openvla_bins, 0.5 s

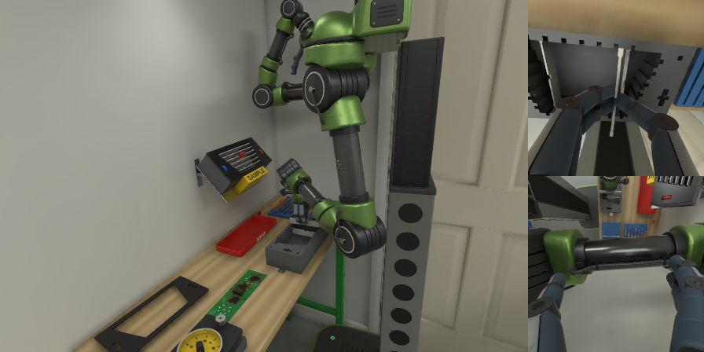R 190 -428 1145, 8 95 30, -92 -5 40, 126, tips 0 -75 146, 12 74 147, -12 74 147. L 157 171 1121, 14 94 32, 49 -34 80, 0, tips 0 7 145, 12 -7 147, -12 -7 146. Base. Camera 1471, -7 -95 -31

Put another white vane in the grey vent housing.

128 128 128 128 128 128 255 128 128 128 128 128 128 128 128 128 127 130 128 125 128 129 1 128 128 128 128 128 128 128 128 128 128 128 128
